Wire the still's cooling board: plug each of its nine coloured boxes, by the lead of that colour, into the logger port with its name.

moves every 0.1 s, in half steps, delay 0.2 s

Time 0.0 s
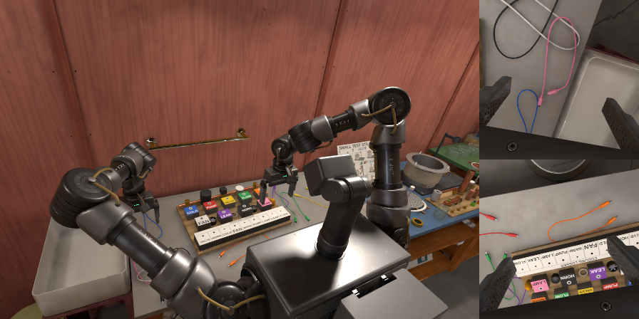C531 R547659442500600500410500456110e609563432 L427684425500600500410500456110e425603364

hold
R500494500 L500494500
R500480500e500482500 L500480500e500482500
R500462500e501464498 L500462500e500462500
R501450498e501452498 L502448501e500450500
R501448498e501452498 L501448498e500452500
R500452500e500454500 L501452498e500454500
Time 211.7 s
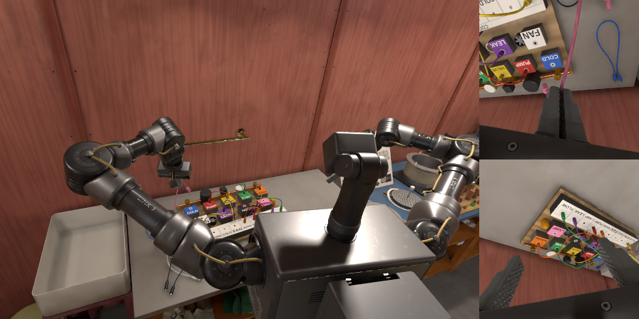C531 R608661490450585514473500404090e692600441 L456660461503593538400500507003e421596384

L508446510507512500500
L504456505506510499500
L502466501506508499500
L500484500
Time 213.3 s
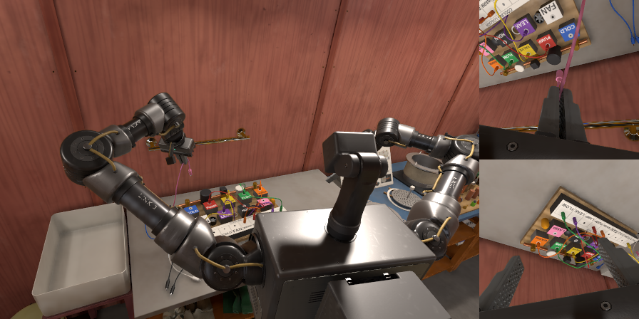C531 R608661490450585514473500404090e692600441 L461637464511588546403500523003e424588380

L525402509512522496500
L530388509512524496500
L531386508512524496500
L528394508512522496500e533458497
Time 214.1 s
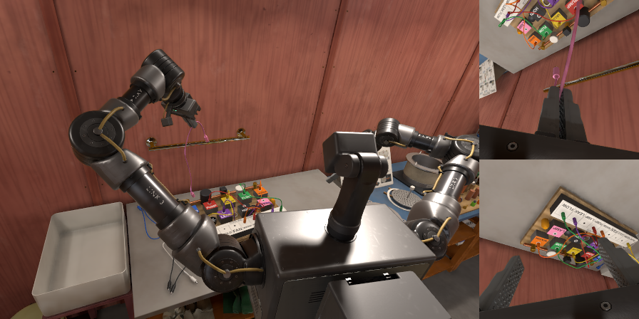C531 R608661490450585514473500404090e692600441 L470601467530580552413501549003e433574377

L511446505507512497500
L512458503506508499500
L508470503504506498500
L504482500
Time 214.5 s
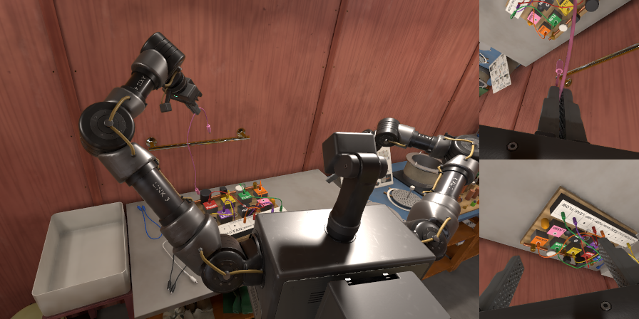C531 R607661490450585514473500404090e692601440 L472589468536577552417500556003e439569378

hold
hold
hold
hold
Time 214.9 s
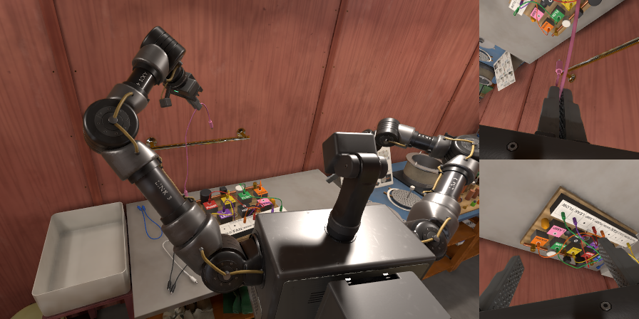C531 R607661490450585514473500404090e692601440 L473586468537577553418500558003e440568378

hold
hold
hold
hold
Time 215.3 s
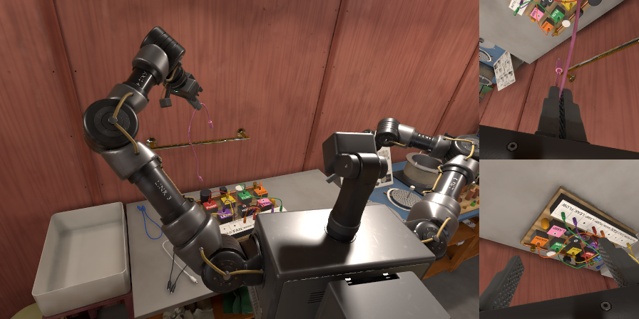C531 R607661490450585514473500404090e692601440 L473586468537576553418500558003e440568378

hold
hold
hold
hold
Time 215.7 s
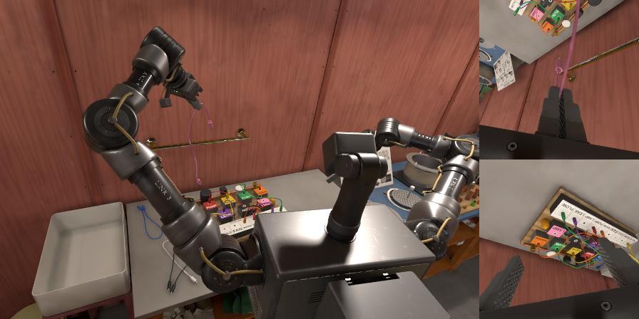C531 R607661490450585514473500404090e692601440 L473586468537576553418500558003e440568378

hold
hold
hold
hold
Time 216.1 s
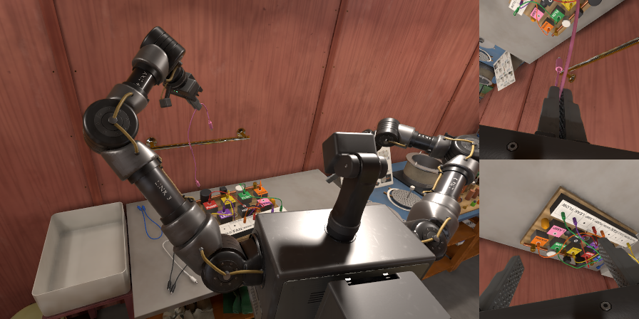C531 R607661490450585514473500404090e692601440 L473586468537576553418500558003e440568378

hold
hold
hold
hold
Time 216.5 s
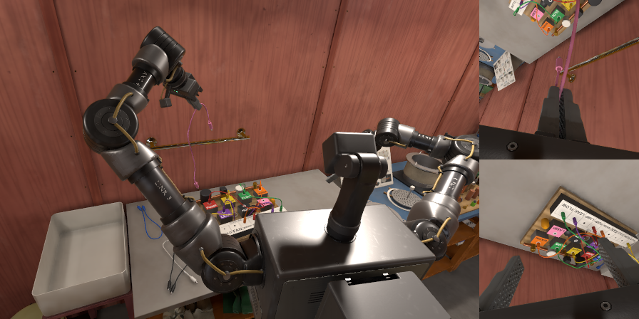C531 R607661490450585514473500404090e692601440 L473586468537576553418500558003e440568378

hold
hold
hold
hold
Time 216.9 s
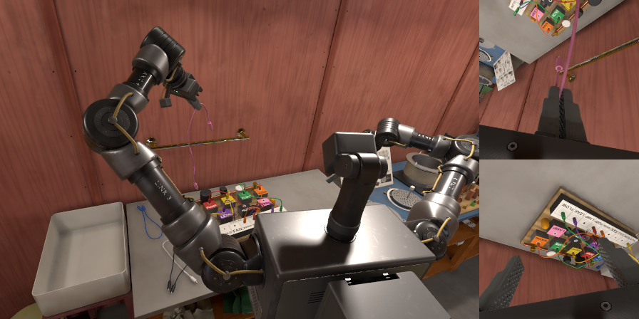C531 R607661490450585514473500404090e692601440 L473586468537576553418500558003e440568378

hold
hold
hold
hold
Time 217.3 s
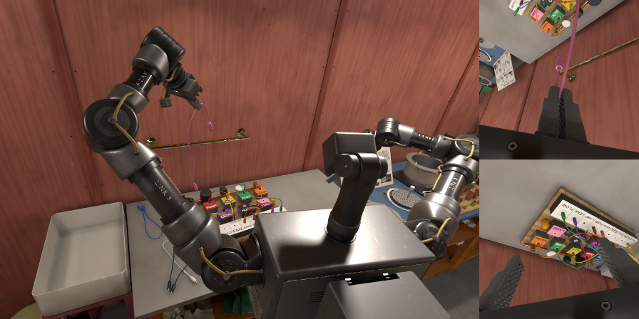C531 R607661490450585514473500404090e692601440 L473586468537576553418500558003e440568378

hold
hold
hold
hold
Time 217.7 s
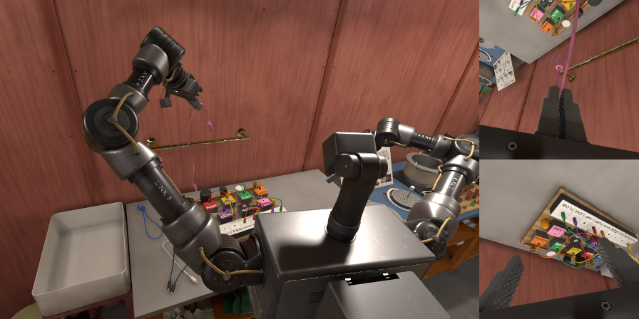C531 R607661490450585514473500404090e692601440 L473586468537576553418500558003e440568378

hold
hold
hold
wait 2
R500500500500500500520 L518500505
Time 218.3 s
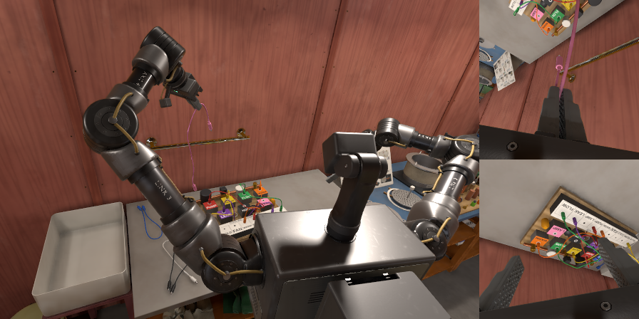C531 R607661490450585514473500404090e692601440 L473586468537576553418500558003e440568378

L537500512
L554500515
L559500518
L564500519
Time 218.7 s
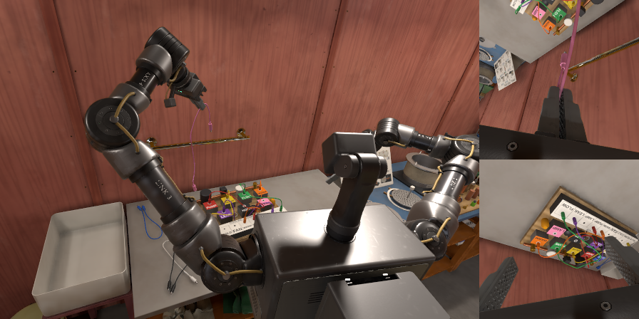C531 R607661490450585514473500404110e692601441 L479587470537577553418500557003e442567380

R495500497501502498500 L569498522
R467504484499506494500 L584500524e535484531
R437510469495512490500 L600500530
R410516460493516484500 L611500534
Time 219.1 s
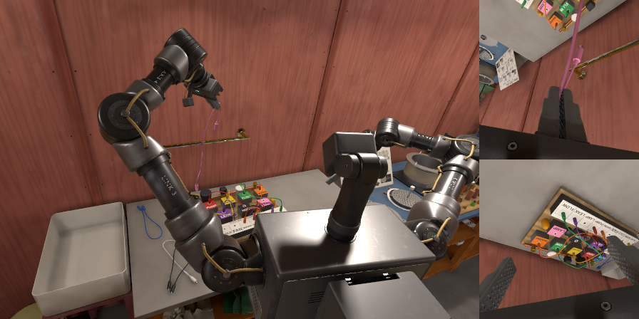C531 R607661489450586515472500404110e692600441 L490586474537577553418500557003e445566385

R397516454493520481500e393450550 L616500538
R390518450493520481500e373446548 L618500539
R392516451492520483500e362450543 L615500535
R390514461493520484500e353460538 L610498532
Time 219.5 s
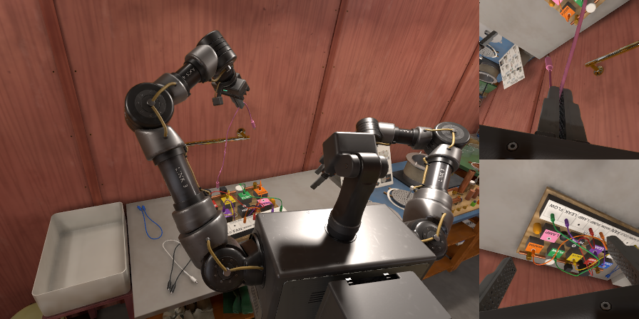C531 R590664482461591516461500408110e678594448 L512587480537577552418500557003e456563393

R389512477494518487500e350472531 L601498528
R389510503496512491500e363486522 L584498524
R397504528e385498517 L567498521
R417502538498502499500e413506511 L559500518
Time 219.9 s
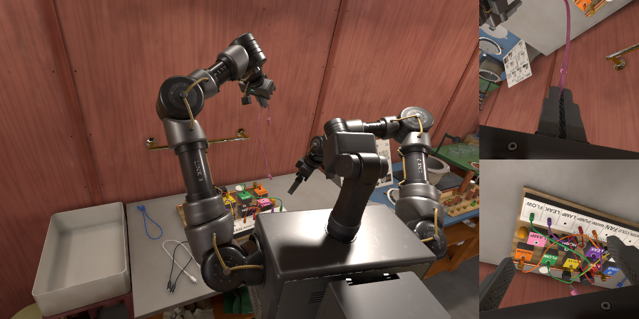C531 R568667475473595516450500414110e649585456 L533586486537577552418500558003e471560402

R438500534 L556500516
R456500529 L548500514
R461498525 L539498510
R463498524 L520500506
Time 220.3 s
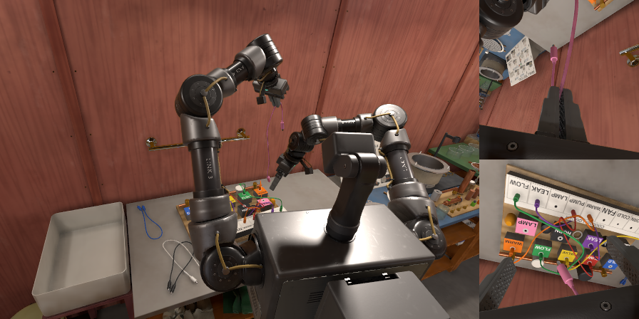C531 R553667482475596515448500414110e631586458 L544587490537577552418500557003e482559406

R460500522 L506500502
R459500524
R463500521
R477498514
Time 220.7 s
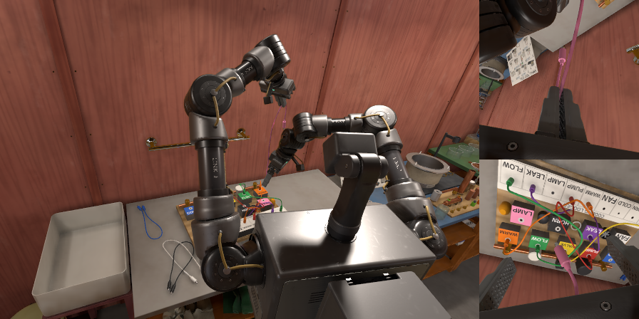C531 R544667487475596515448500414110e621588459 L548587491537576553418500557003e487559408

hold
hold
hold
hold
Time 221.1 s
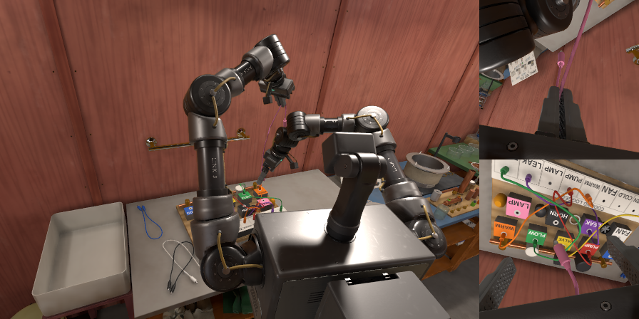C531 R541667489475596515448500414110e617588459 L548587491537576553418500558003e487559408

hold
hold
hold
hold
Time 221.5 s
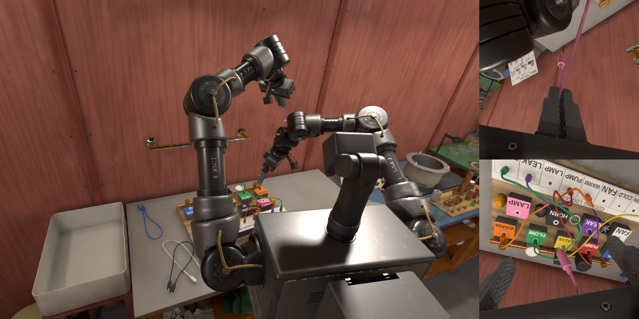C531 R541667489475595515448500414110e617588459 L548587491537576553418500558003e487559408

hold
hold
R500500500
R500500500500500500460
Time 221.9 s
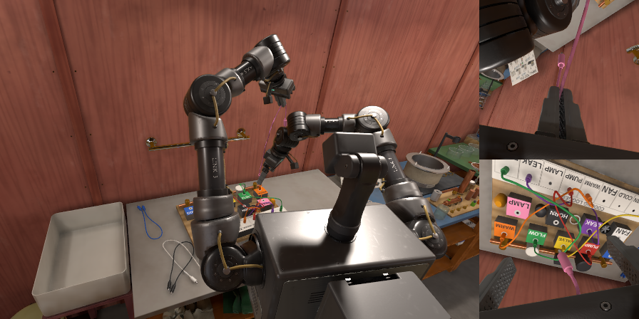C531 R541667489474595515448500414110e617588459 L548587491537576553418500558003e487559408

R493502503506500506460
R487506506509500515460
R481508507512500522460
R480508509513500525471
R480506509514500523500
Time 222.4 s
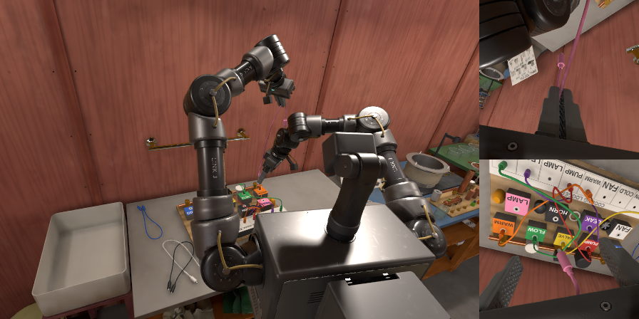C531 R540667489471594518448501414085e619589460 L548586491537576553418500558003e487559408

R484506507512498519500
R488504504507500511500e513508506
R494502501504500505500
hold
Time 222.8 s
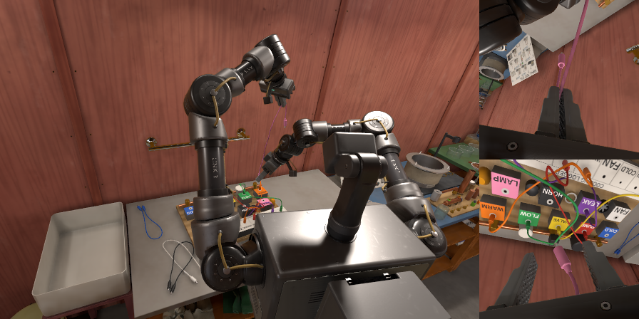C531 R536669491457587526449500414056e625594463 L548587491537576553418500558003e487559408

hold
hold
R500500500500500500460
R500500500500500500460
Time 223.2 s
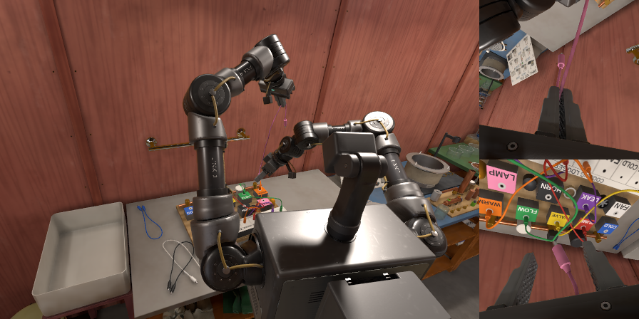C531 R536669491455585527449501414056e626594463 L548587491537576553418500558003e486559408

R500500500500500500460
hold
R501498498500500500460
hold
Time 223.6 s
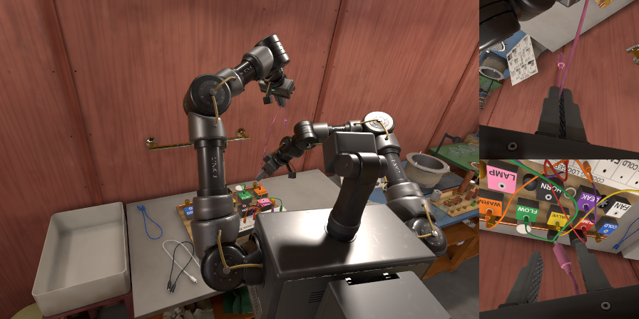C531 R536669491455585527449501414033e626594463 L548587491537576553418500558003e486559408

hold
R500500500
hold
hold
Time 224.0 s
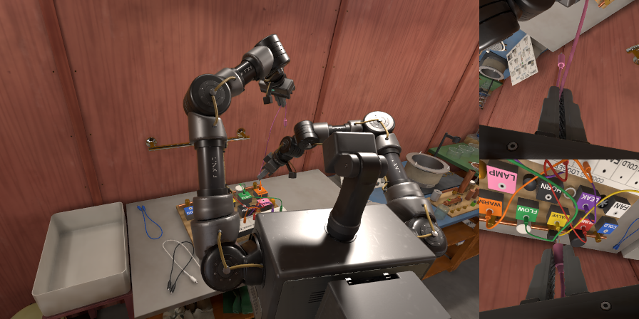C531 R536669491455585527449501414012e626594463 L548587491537576553418500558003e486559408

R517518492501500503500 L502530504
R536538485 L507564507
R547562482501502506500 L509594513e461536532
R541574488502506504500 L509604513e463538533
R530588490501512503500 L505610508
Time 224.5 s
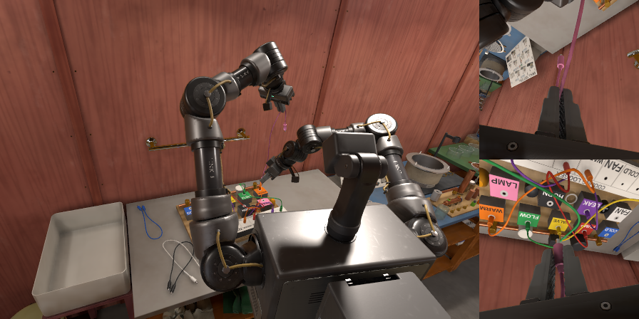C531 R540673489454584528448501414012e629596464 L549594492537576553418500558003e484562410

R516592493502516501500e491552518 L503610502
R505596496500518500500e477556518 L498610499
R501596498500520500500e468560517 L498610499
R500592500500520500500e469564516 L498606499
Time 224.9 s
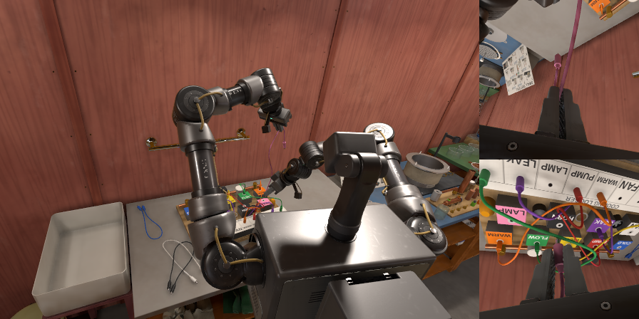C531 R545690488455583533441500419012e633606468 L550615494537576553418500557003e476570417

R502584501502518501500e471560512 L499600497
R501570498500514500500 L499586497
R501552498500510500500 L499562497
R499530497500506500500 L499536497
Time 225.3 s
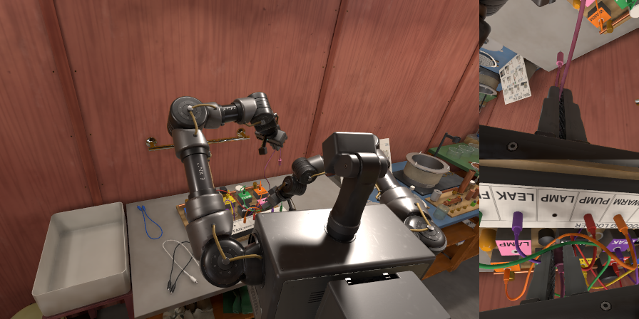C531 R545709488460583538431500428012e626620471 L550637493537576553418500558003e471581425

hold
hold
hold
hold
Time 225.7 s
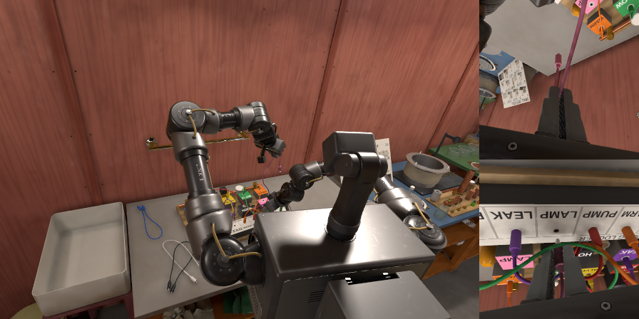C531 R545713487461583539429500430011e625623472 L549642493537576553418500558003e470584426

hold
L497498501
hold
hold
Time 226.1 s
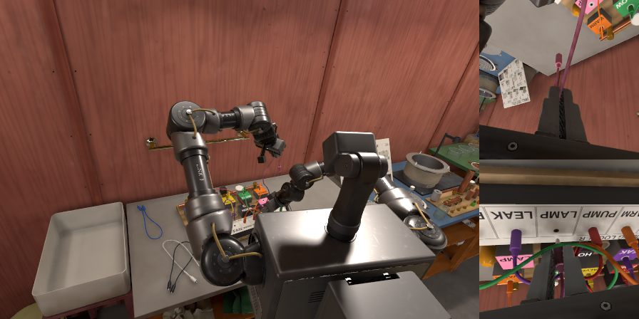C531 R545713487461583539429500430011e625623472 L549642493537576553418500558003e470584426

L500500500
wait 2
R500506500
R500514500502500501500
R498524499
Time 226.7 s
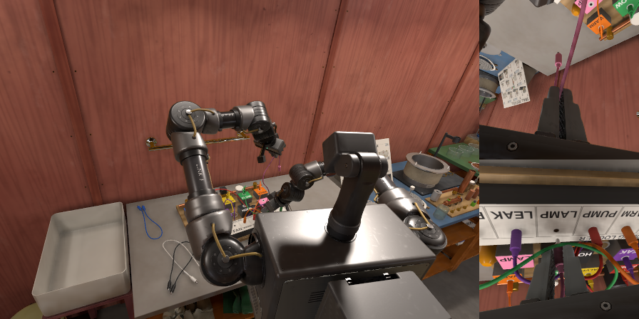C531 R545713487461583539429500430011e625623472 L549642493537576553418500558003e470584426

R500528500
R500526500
R501522498
R501528498
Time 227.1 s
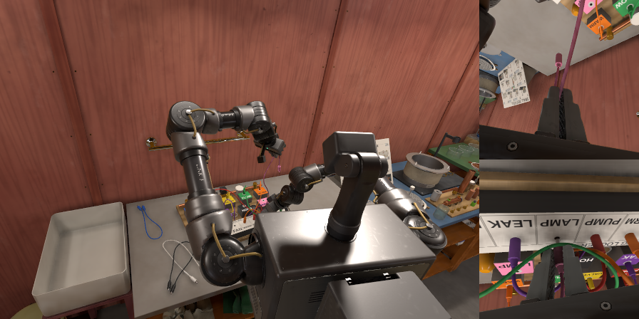C531 R545717487460583540429500430012e625626472 L549642493537576553418500558003e470584426

R500530500
R499528502
R499530502
R499532502
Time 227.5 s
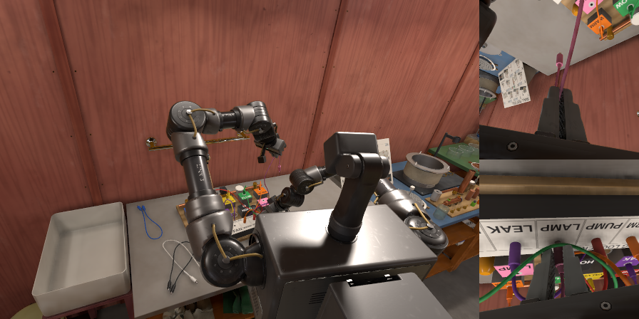C531 R545718487460582541429500430011e625628472 L549642493537576553418500558003e470584426

R499532502
R499530502
hold
R499526502
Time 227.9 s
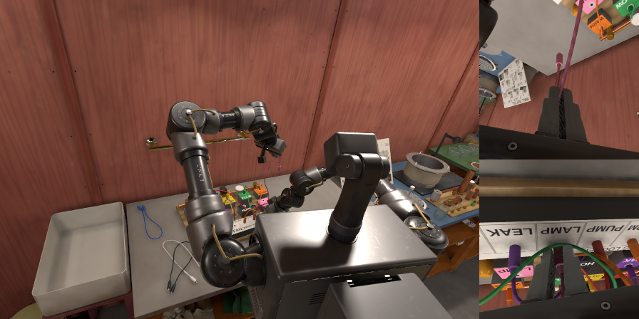C531 R545719487459581541429500430011e626629472 L549642492537576553418500558003e470584426

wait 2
R499514502497500498529
R499506502
R499504502
hold
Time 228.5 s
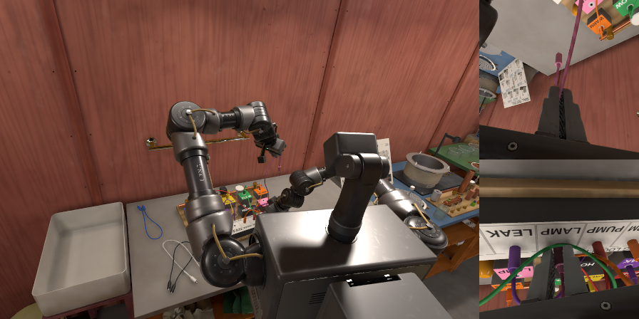C531 R545719487460582541429500430016e626629472 L549642493537576553418500558003e470584426

hold
R498498496
hold
hold
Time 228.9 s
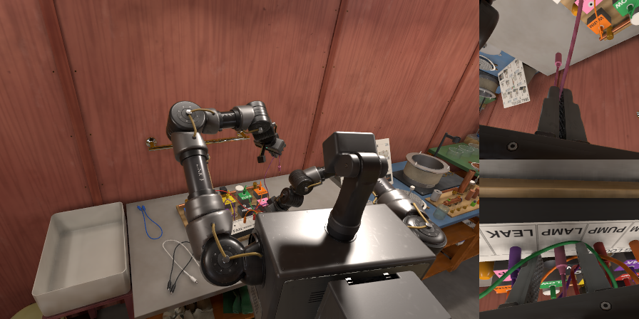C531 R545719487460582541429500430040e625629472 L549642493537576553418500558003e470584426

hold
hold
hold
R508466491500500500506 L491506506504508498500
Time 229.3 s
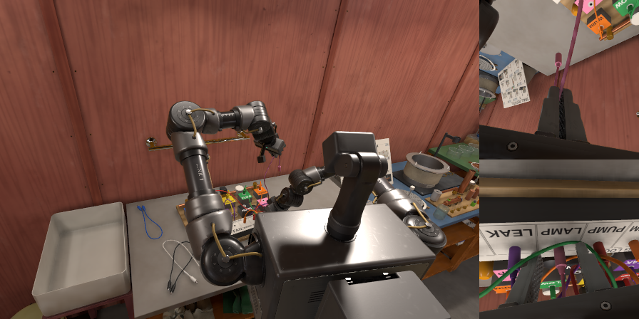C531 R545719487460582540429500430040e625629472 L549642493537576553418500558003e470584426

R515430484500498500500e513438494 L481516512509518494500
R516398482499496497500 L472522515512526489500
R512388484499492497500 L466524516514528485500
R508382491499488497500 L468522517514528485500e432558492
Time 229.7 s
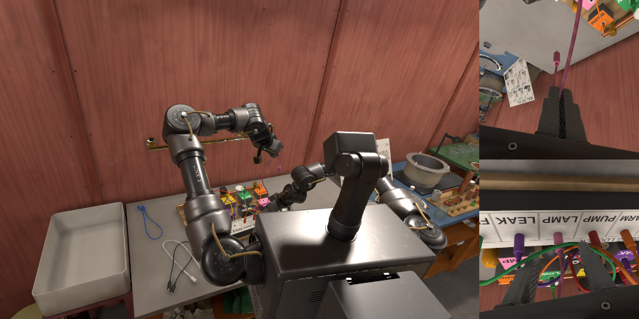C531 R547711485460582540429500429046e627624472 L547644495543574552423500563003e466586426

R512384500499482497500 L473522516513526487500
R523394519499474494500e558430475 L483518513511520490500
R535412534499466494500e572450477 L487512509507514493500
R541432547499460494500
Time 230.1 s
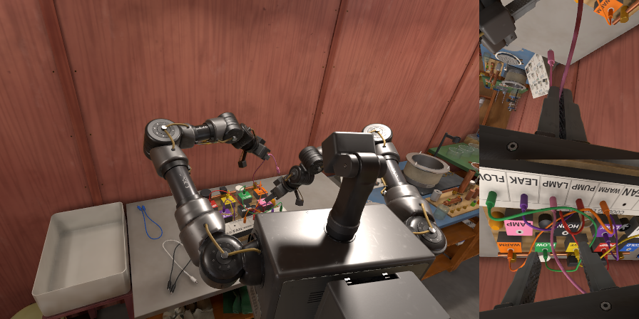C531 R549688484458583536437501423046e633607468 L541648498558565549435500576003e453598425

R546444555500458493500 L496502502
R546452558500458493500
R548450559500460493500
R547452556500460493500
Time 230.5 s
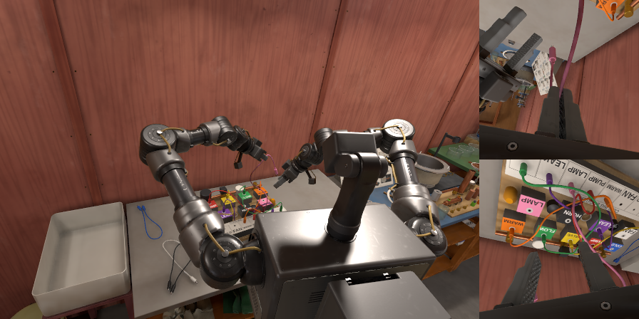C531 R557675493454586524459503409046e646600464 L540649499562562548439500579003e449602425

R546452555500458493500
R544454554501458491500
R538456552501460491500
R512462538503460492500e449468494
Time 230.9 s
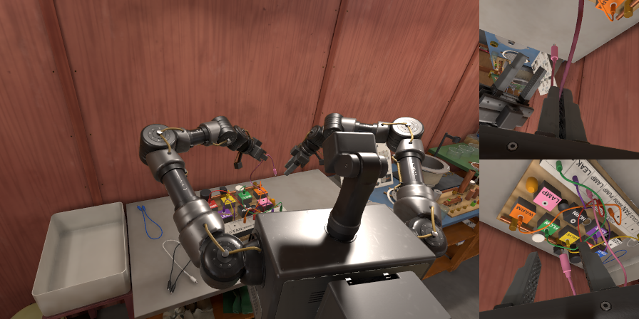C531 R566666504453588510486504401046e651597462 L540649499562562548439500579003e449602425

R481474519502462494500e433474498
R455486500503466495500
R447494490502474497500
R463500491501486498500
